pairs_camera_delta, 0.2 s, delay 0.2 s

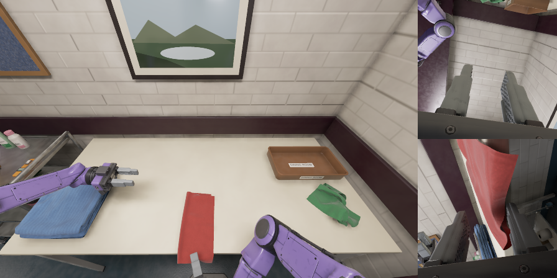R -55 472 577, -32 -46 83, 1 87 49, 48. L -297 150 581, 100 6 7, -1 -68 73, 38. Base. Head 0 43. Camera 757, 0 -73 -68

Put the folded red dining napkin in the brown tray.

R: position x=+1 y=+4 z=+2 grip=-14 | base forward=+0 left=+0 turn_left=+0.0
